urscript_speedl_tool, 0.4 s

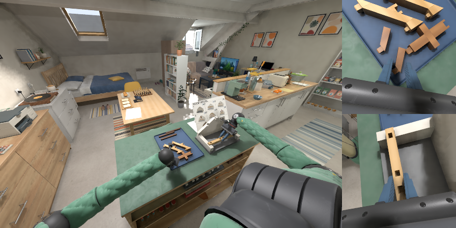R 419 679 691, -54 81 -25, -42 0 91, 21. L 12 715 498, 19 87 46, 93 -1 -37, 29. Base. Camera 1610, 0 54 84, 100 0 0

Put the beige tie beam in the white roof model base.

speedl(in_tool([0.000, 0.000, 0.000, 0.00, 0.00, 0.00]), a=5) # right
rq_move(255) # right
speedl(in_tool([-0.004, 0.000, 0.027, 0.00, 0.00, 0.00]), a=5) # left
rq_move(188) # left
set_base([0.000, 0.000, 0.000])
